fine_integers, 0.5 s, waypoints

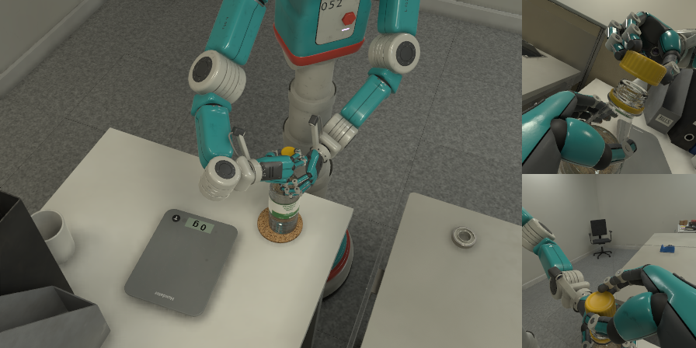R 300 -205 980, -64 60 -47, 62 77 14, 24, tips 10 13 82, 16 44 83, 4 48 82, -7 28 37, -15 27 34. L 297 -215 911, -15 -97 -17, -99 15 -1, 29, tips 11 -11 82, 14 -47 82, 3 -52 83, -8 -57 80, -18 -60 71. Camera 901 -505 1732, -59 24 -77, 37 93 0
30031,-20451,97961,-6187,-20174,-5584,2350,995,1293,8189,1558,4440,8270,446,4827,8238,-657,2805,3700,-1463,2707,3401,29722,-21525,91093,12044,-14148,10239,2854,1133,-1078,8211,1411,-4666,8203,273,-5178,8258,-849,-5662,7992,-1828,-6024,7116

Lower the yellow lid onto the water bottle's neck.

30004,-20446,97970,-6179,-20168,-5583,876,1101,3094,7684,1466,3914,8131,382,3626,7827,-661,2813,3679,-1444,2711,3409,29662,-21450,90780,12079,-14108,10182,1399,1069,-2859,7813,1385,-4405,8149,261,-4575,8128,-851,-5200,7995,-1857,-5506,7266
